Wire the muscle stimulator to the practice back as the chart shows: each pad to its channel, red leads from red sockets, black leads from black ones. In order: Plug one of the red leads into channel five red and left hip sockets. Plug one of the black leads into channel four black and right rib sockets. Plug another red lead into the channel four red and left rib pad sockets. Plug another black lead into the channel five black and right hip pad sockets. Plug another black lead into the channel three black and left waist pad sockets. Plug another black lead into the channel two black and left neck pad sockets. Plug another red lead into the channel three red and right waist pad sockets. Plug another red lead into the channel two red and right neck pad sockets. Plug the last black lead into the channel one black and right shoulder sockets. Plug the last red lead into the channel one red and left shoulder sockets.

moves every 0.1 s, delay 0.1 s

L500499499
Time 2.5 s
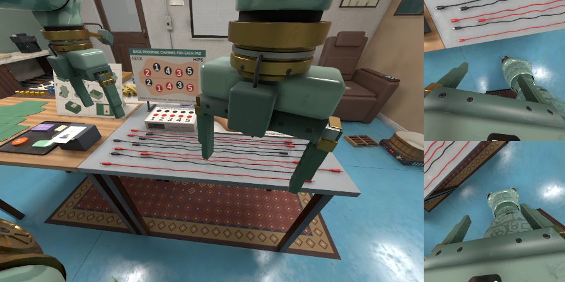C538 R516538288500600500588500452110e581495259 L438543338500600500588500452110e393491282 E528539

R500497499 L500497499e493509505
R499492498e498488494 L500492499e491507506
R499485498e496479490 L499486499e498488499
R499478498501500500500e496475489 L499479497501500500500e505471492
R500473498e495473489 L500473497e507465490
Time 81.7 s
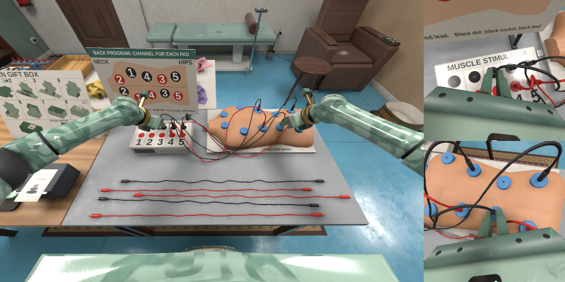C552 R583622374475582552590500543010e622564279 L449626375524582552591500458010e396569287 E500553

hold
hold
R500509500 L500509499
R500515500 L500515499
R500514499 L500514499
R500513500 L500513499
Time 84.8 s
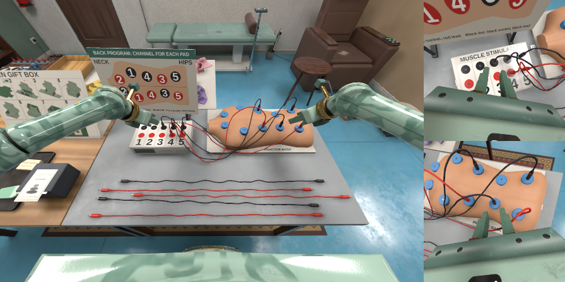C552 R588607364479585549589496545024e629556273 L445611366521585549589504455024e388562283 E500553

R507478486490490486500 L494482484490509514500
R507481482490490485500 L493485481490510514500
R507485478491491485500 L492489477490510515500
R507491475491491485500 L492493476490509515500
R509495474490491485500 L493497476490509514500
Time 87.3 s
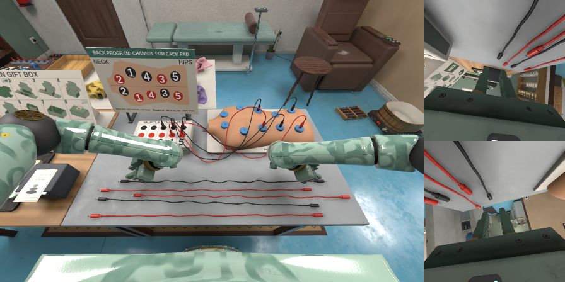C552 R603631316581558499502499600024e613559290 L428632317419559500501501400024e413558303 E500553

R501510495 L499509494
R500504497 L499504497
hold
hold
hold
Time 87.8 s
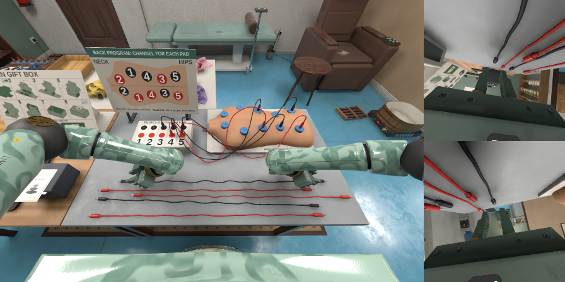C552 R603635314582557499501500600024e611563290 L427635315418557501499500400024e415561302 E500553

hold
hold
hold
R500499501
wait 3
R511503500500500500497 L490503499500500500497
R521508500500501500500 L480508499
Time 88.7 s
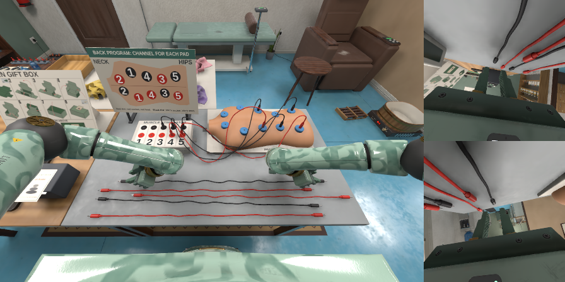C552 R603635315582557499501500600024e611562290 L427635315418558501499500400024e415561302 E500553

R523513499 L478513499
R519515499500501500500 L481516499e486516485
R511514500 L489514499
R503510500 L497510500
R500507499 L500507500
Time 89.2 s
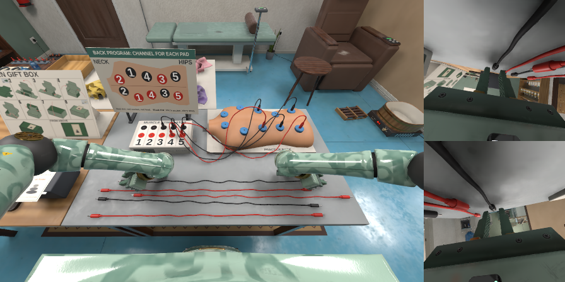C552 R613642315582557497503500600021e615566285 L418642315418558500499500400021e408567296 E500553

R500505499 L500505500
R500503499 L500502500
hold
hold
R500502500499500501478 L500502500500500500479
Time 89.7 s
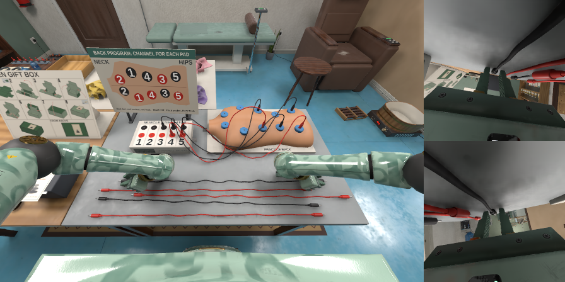C552 R613644315582557498503500600021e614567286 L418644315418557501499500400021e408569296 E500553

hold
hold
R500502498
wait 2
R494492502 L502493504501500498500
R488481506501501502500 L503482509501499497500
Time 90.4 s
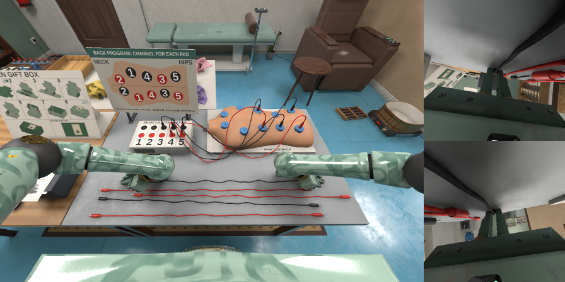C552 R613644316582557498502500600010e614567286 L418644315418557500499500400010e409569296 E500553

R483468512505505505500 L504472512504496494500
R479461514507508507500 L505468513506493490500
R477458515509510510500 L505467513507492488500
R478459515510511511500 L504470513508492488500
R479459515510511511500 L504471513508491488500e481483492
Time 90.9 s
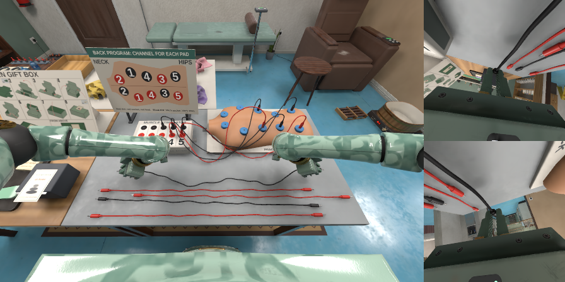C552 R603627321575566497512491599010e615557289 L420630321427568499508508401010e402558297 E500553

R479460515510511511500 L504471513508491487500
R478461516511511511500 L504471514508492487500
R476463517511511512500 L504472515508492488500
R474466518510511512500 L505474516508492488500
R472469519510510511500 L505476517508492487500
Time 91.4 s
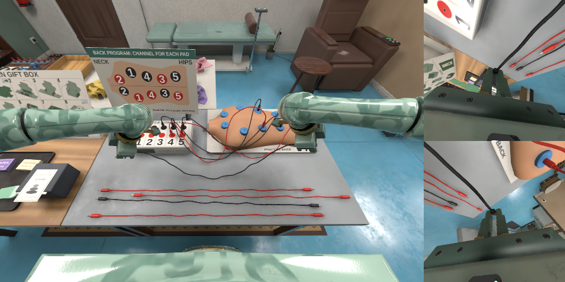C552 R591606330558581498536476590010e616543292 L423614329445584501527519405010e393548293 E500553

R470473520511510511500 L506477519508491487500
R467477521511511512500 L506478521508491487500
R466482522511511512500 L507480522509492487500
R465487522511510512500e486502510 L508483523509492488500
R464491522511510512500 L508486524508492488500
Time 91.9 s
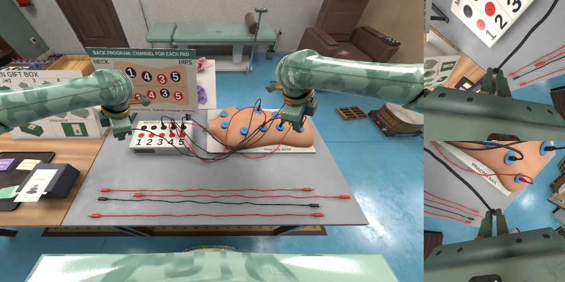C552 R574593341540592505558470575010e610535297 L426602339466594507546523414010e389544290 E500553

R464495523511510512500 L509489525508492487500
R465498523512510512500 L508493525509492487500
R464498522512510512500 L508494526509492487500
R464499522512511512500 L509496526509492487500
R464499522512511512500 L509498525509492488500
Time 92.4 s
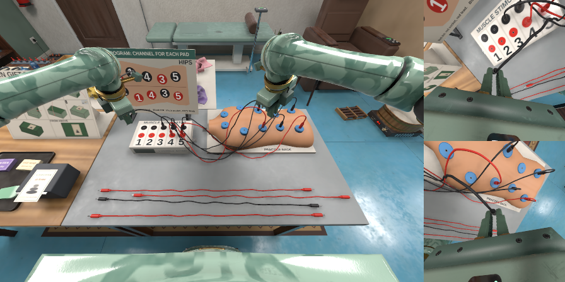C552 R555589354522596519578471556010e602538303 L431596353487598518564522427010e389545290 E500553

R464499522512510512500 L509500525509492488500
R464500522511510512500 L509502525509492487500
R464500521511510512500 L509506524509492487500
R464502521512510512500 L508510523509492487500
R466509520512510512500 L507516519509492488500
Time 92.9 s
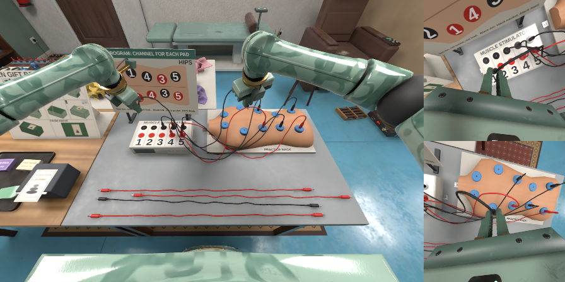C552 R535589366506593535592481533010e591542307 L436597367506594532579515441010e391549290 E500553

R469518518512511512500 L506521515509492488500
R477530512512510511500 L503526510509492487500
R485540507511509511500 L501530505508492487500
R494540502508506508500 L500531500506495491500
R499537499505503504500 L500531498504497495500
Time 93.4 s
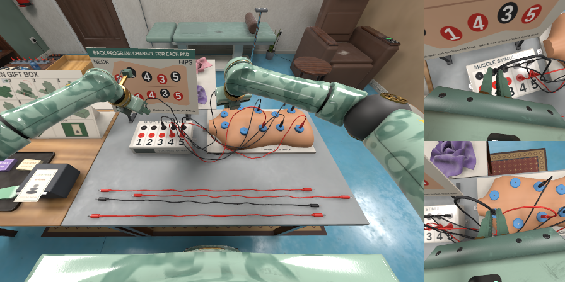C552 R521601375496584553599497512010e584554307 L438608375522585548589503455010e390559286 E500553

R501529498502501502500 L500525498
R501520499 L500517498501499499500
R501512499 L500510498
R500505499 L501505499
R500502499
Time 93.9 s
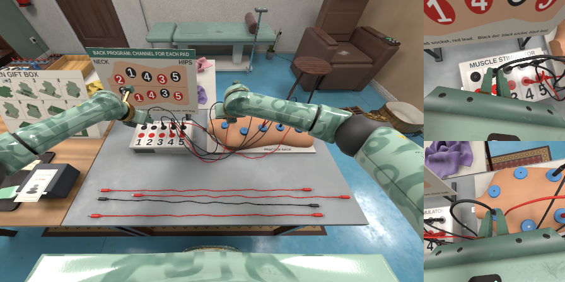C552 R521615375494582557600500509010e584562305 L438620375524582552591500458010e390565283 E500553

hold
hold
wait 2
R501504500 L499503500
R501508500 L498507500
R500510500 L499509500
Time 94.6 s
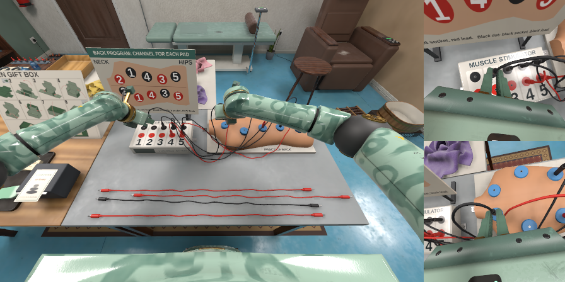C552 R521616375494582557600500509010e583563305 L438621375524582552591500458010e391566283 E500553

R500509499 L500509500
R500509499 L501509499
R501509499 L501509499
R500506499 L500505499
hold
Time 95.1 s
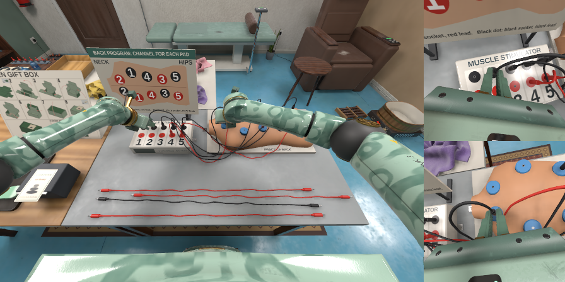C552 R521621376494582557600500510010e582565304 L438625376524582552591500458010e392568283 E500553

hold
L500502500
R501503500 L500503500
R501509499 L500509500
R500515499 L500514499
R500514499 L500513499
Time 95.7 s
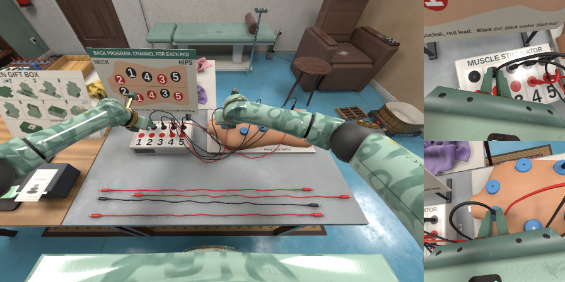C552 R521622376494581558600501510010e582566304 L438627376525582552591500458010e392569283 E500553

R500513500 L500513499
R500506499 L500508499
R501503499 L500503499
R501500499 L500500499
R501499499 L500498499
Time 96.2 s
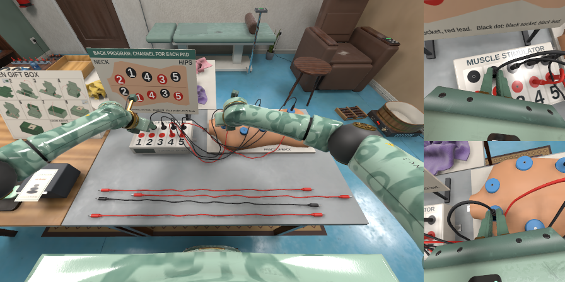C552 R521624375494581558600500510010e582567303 L438628375525581553591500458010e392569283 E500553

L500499499
R500500499 L500500499
R500501499
hold
hold
R500500500500500500500
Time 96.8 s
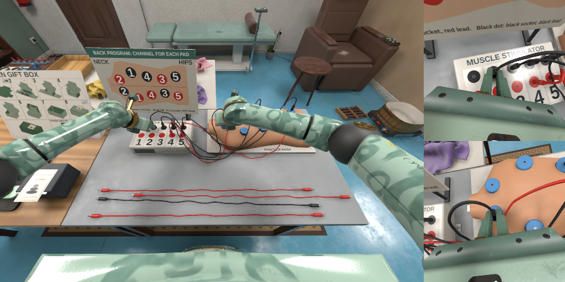C552 R521624375494582557600500510010e582567303 L438628375524582552591500458010e392569283 E500553

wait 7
R500500500500500500514 L500500499500501500514
hold
hold
R500499499
R500497498 L499497499
R501488493 L497489494
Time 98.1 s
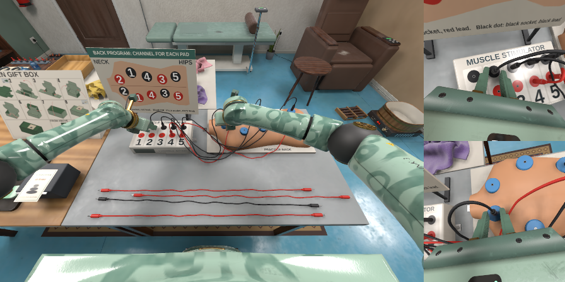C552 R521624375494582557600500510024e582567303 L438629375525582552591500458024e392569283 E500553

R502477487 L495478489
R503465480499500499500 L493466484
R503457476498499498500 L492461481499500501500
R503459477495495494500 L492463482496503506500
R505465479492492491500e504471508 L493470484493506510500
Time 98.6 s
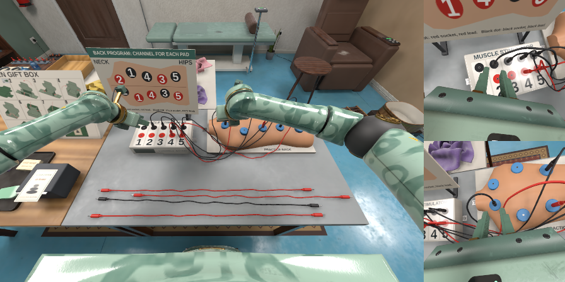C552 R522607366495583556599498511024e588562304 L434614367523583551590501457024e384563278 E500553

R510473480490491489500 L493477485491508512500
R516481478489490488500 L493482483491509512500
R521488477488489488500 L493486480491509512500
R524493478489489488500 L493490478491508513500
R526497479489490488500 L493494478491508513500
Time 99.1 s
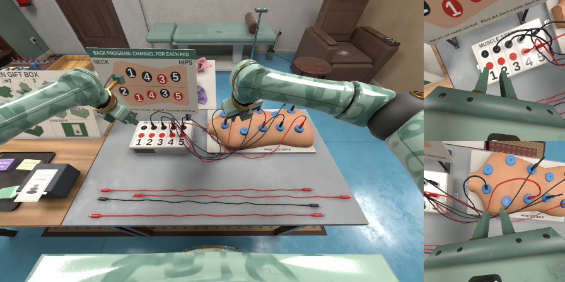C552 R529596354504592539593483531024e593549306 L430604358510593536581513443024e382554279 E500553

R526500479489490488500 L492497477491508513500
R526500479489490488500 L492498476491508513500
R526501479489490488500 L492499476491508513500
R527501479489489488500 L492501476491508513500
R527501479489489488500 L492502476492508513500
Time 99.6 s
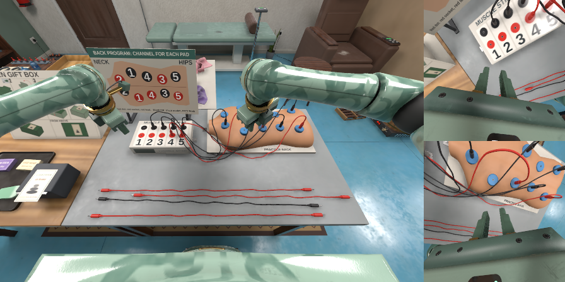C552 R543597343518596523580472552024e599543304 L425602345491597521568521429024e381550280 E500553

R527501479489490487500 L493503476492508513500
R527502479489490487500 L492503476491508513500
R526504479489490488500 L492505477491508513500
R526507479489490488500 L493508478491508513500
R526510480489490488500 L494510478491508513500
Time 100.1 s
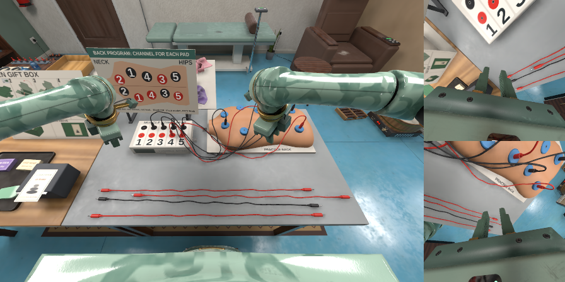C552 R557598332535593510562469572024e603539302 L421605333470595510550524417024e382548281 E500553

R524513481489490488500e503505498 L494511479491508512500
R523515482489490488500 L493513480491508512500
R522518483489490488500 L493515480491508513500
R520520483489489488500 L494516482492508513500
R519521484489489488500 L495516483492508513500
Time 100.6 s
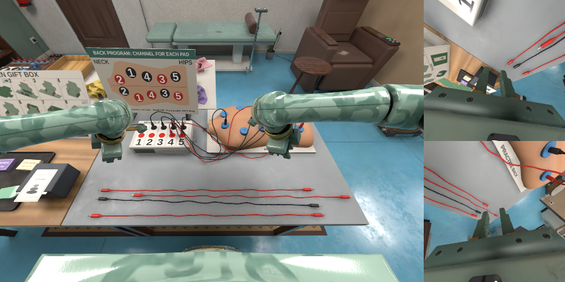C552 R569607322554584501540474588024e605541300 L417612322450586501532520407024e384549284 E500553

R518523485490490488500 L495517483492508513500
R517524486490490489500 L495518485492508512500
R516525487490490489500 L495519486492508512500
R515525487490490489500e489514503 L496520485492508513500e517507514
R515525487490489489500 L496520486492508513500e520505516
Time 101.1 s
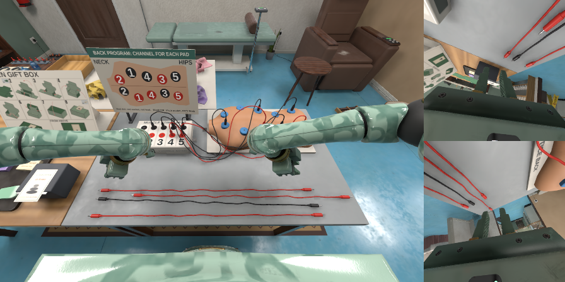C552 R579621314573569497515488598024e601549302 L414624313429570499511510401024e392554290 E500553

R516525487490490489500 L496519487492508512500e519508513
R516525487492492491500 L496520487493507510500
R514522488495494494500 L496519487495505507500
R510517490498497497500 L497515489
R507511493499499499500 L498510493499501501500
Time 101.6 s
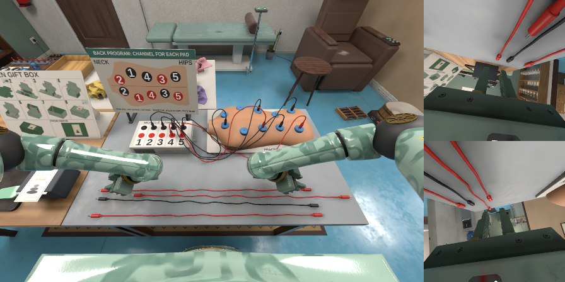C552 R587633308582558499501500600024e599558300 L412633307418558500500500400024e399559294 E500553

R503505497 L499505496
R501501499
hold
hold
hold
R509504499500500500497 L490504499500500500497
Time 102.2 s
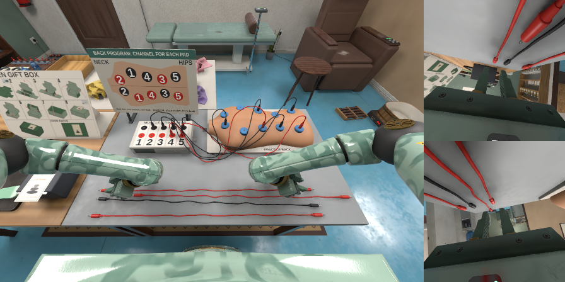C552 R588635307582557499501500600024e600561299 L412635306418558500500500400024e399561293 E500553

R518508498500499500500 L480508499
R521513497 L478513499
R517515498 L481515500
R510514499 L489513500
R503510500 L497510500
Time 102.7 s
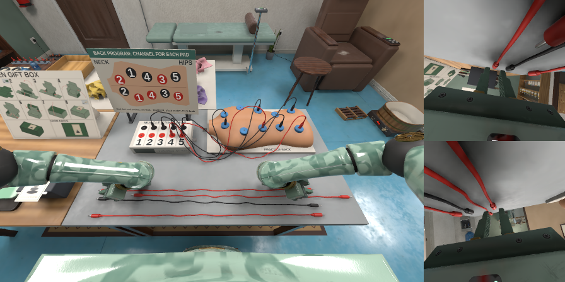C552 R596641306582557500500500600021e605565294 L402641306418557500500499400021e394565287 E500553

R500507499 L500507499
R499505499 L500505499
L500503500
R499501500
hold
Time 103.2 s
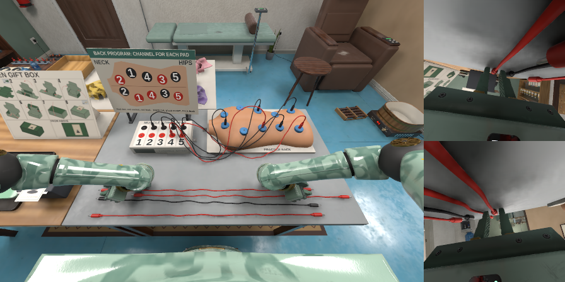C552 R597644306582557500500500600021e605567293 L402644306418557500500500400021e394567287 E500553

R499501500500499501479 L501502500500500500479
hold
hold
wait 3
R499491505 L503492504500500498500
R497480511500501502500 L507481508501499497500
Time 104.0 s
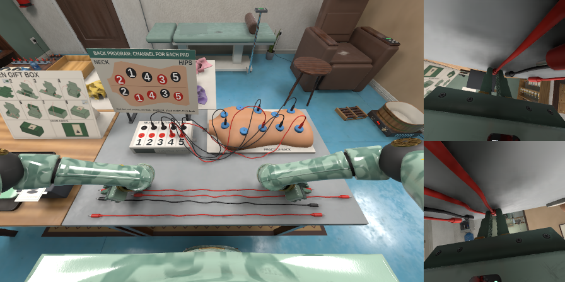C552 R596644306582557501499500600010e605567293 L402644306418557500500500400010e395567287 E500553

R496468518503504506500e511478503 L510470512504496493500
R497461520506507509500e518473499 L512464514507493490500
R497458521508509512500 L512463515508491488500
R497458522509509513500 L511465515508491487500
R497460522508509514500 L510466514509491486500
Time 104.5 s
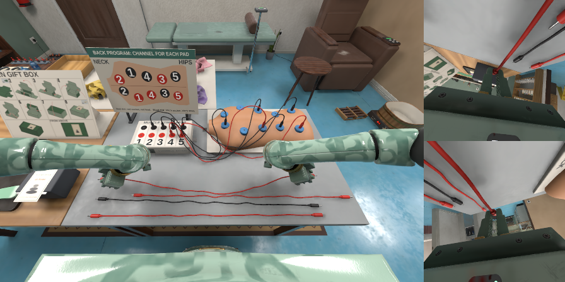C552 R595627315573568499508492599010e612555292 L408628312427569499509508401010e390556287 E500553

R497461522508509514500 L511467514509491486500
R496462524509509513500 L512469516508491487500
R496463526509509513500 L513470518508490487500
R496467529508509514500 L514472519509491486500
R495470531509509514500 L516474520509491486500e496493496
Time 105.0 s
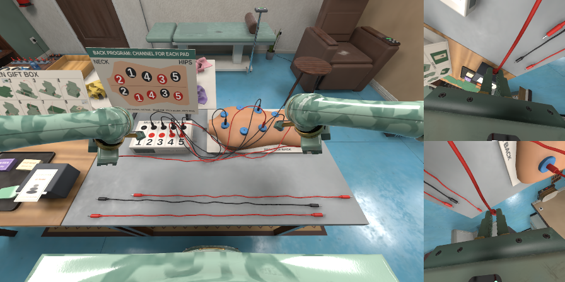C552 R593606328553584501528481594010e620542288 L414611321447585501529519406010e384545284 E500553

R495473534509509514500 L517477522509491486500
R494477536509509514500 L518481523509491487500
R494483538509509514500 L519484524509491487500
R494488538509509514500 L520487525509492486500
R493492539510508514500 L520490525509492486500
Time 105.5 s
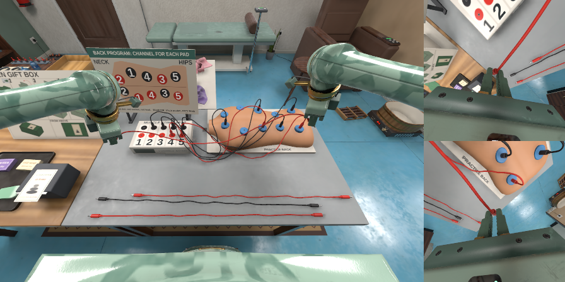C552 R590592347530595508550477584010e620539289 L424599333470595508550523417010e383542284 E500553

R492495540510508514500 L521493525510491486500
R493498541509509514500 L521496525510491486500
R494500540509509513500 L520498525509492487500
R493499540510509513500 L520499525509492487500
R493500539510509514500 L521500524510491486500
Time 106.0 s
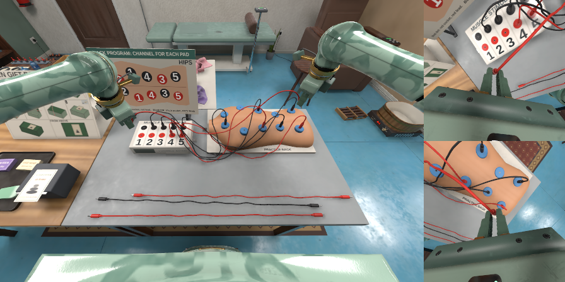C552 R586589369507598521568480570010e614542294 L435596347492597521568521430010e386544286 E500553

R493503539510509514500 L521502524510491486500
R494507537510509514500 L520506523509492486500
R495515534510509514500 L518512521510492486500
R496525528509509513500 L516519518510491486500
R497535518509509513500 L511527512510491486500
